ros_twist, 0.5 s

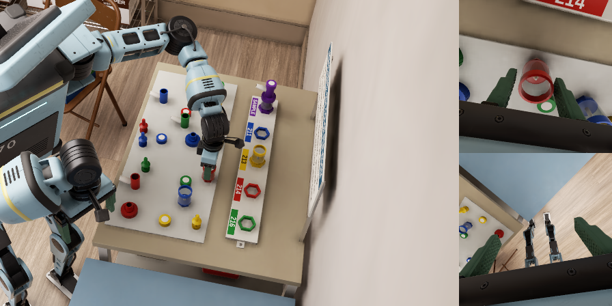R 495 -62 426, 0 0 -100, 0 -100 0, 110. L 389 475 56, 0 0 -100, 54 -84 0, 55. Base. Camera 1117 -453 1534, -38 53 -76, 73 68 11

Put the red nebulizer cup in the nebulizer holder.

right_twist: {linear: {x: 0.000, y: 0.000, z: 0.000}, angular: {x: 0.00, y: 0.00, z: 0.00}}
right_gripper: {position: 0.110}
left_twist: {linear: {x: 0.021, y: 0.010, z: 0.034}, angular: {x: 0.00, y: 0.00, z: -0.02}}
left_gripper: {position: 0.039}
cmd_vel: {linear: {x: 0.000, y: 0.000}, angular: {z: 0.000}}
